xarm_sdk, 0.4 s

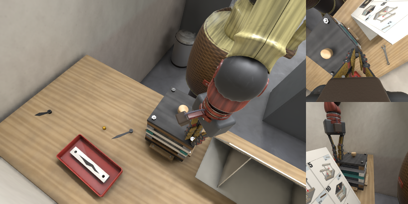R 549 75 197, 0 -1 -100, 53 84 -1, 12. Base. Camera 813 66 695, -48 -27 -83, -60 80 8
arm.set_servo_cartesian([549.2, 75.3, 197.2, -179.4, 0.1, 147.7])
arm.set_gripper_position(80)
base.move(0.0, 0.0, 0.0)

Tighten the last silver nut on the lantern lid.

arm.set_servo_cartesian([548.6, 75.4, 196.6, -179.9, 0.2, 93.3])
arm.set_gripper_position(49)
